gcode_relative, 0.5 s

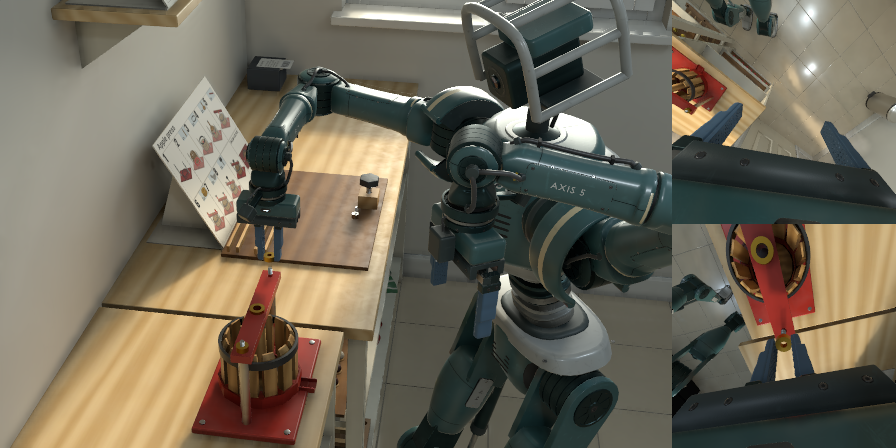R 428 -232 234, 1 0 -100, 87 -50 1, 21. L 334 319 479, 0 0 -100, 0 100 0, 110. Base. Camera 819 1122 1158, -31 -80 -52, -93 36 1

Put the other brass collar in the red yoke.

T1 G91 G1 X0.0 Y0.1 Z-12.3 A0.0 B0.0 C0.0 S0.4
